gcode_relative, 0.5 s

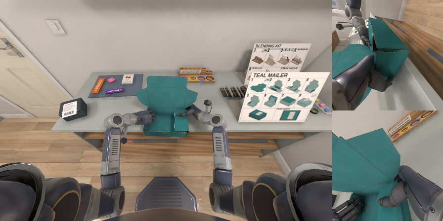R 529 -84 62, 14 93 -35, 94 -24 -26, 69, tips 15 4 124, 21 88 125, 4 89 125, -13 88 121, -27 90 109. L 496 115 27, 68 -2 -73, 2 100 -1, 18, tips 16 -36 121, 21 -68 125, 4 -70 124, -12 -68 122, -28 -70 109. Base. Head 0 52. Camera 106 0 607, 61 0 -79, 0 -100 0

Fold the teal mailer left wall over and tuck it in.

T1 G91 G1 X41.3 Y1.5 Z-0.1 A0.0 B0.1 C1.0 S66.9
T1 M100 (thumb) -0.1 1.1 0.0
T2 G91 G1 X38.7 Y1.0 Z-0.5 A-1.0 B0.2 C1.3 S0.6
T2 M100 (thumb) 0.1 -10.3 -2.8
T2 M100 (index) 0.1 8.9 -0.6
T2 M100 (middle) 0.0 6.9 -0.7
T2 M100 (ring) 0.0 4.5 0.0
T2 M100 (little) 0.9 4.4 0.0
